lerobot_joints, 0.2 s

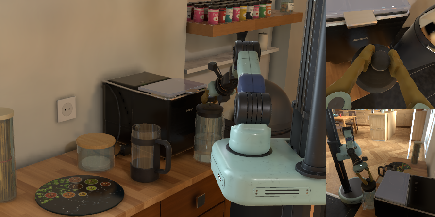R joints 97 54 74 93 18 -106, 63 -546 727, 22 -79 -57, -96 -26 -1, 23. Torso joints 492. Camera 406 1219 1221, -10 -95 -29, -100 9 3
{"j1.pos": 97.1, "j2.pos": 54.1, "j3.pos": 74.1, "j4.pos": 93.0, "j5.pos": 18.4, "j6.pos": -106.1, "grip.pos": 23, "t1.pos": 492.5}

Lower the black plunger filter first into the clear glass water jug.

{"j1.pos": 97.1, "j2.pos": 55.6, "j3.pos": 74.2, "j4.pos": 97.7, "j5.pos": 18.5, "j6.pos": -111.1, "grip.pos": 0, "t1.pos": 492.5}
